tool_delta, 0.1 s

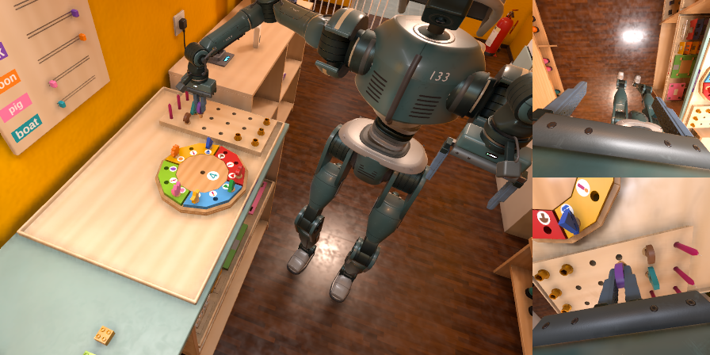R -164 781 1008, 1 100 1, -94 0 33, 11. L 429 473 426, 0 100 0, -83 0 55, 110. Base. Camera 911, 7 75 66, 100 -10 0

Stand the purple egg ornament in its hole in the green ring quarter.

R551502494500500500489 L500500500 B500500500
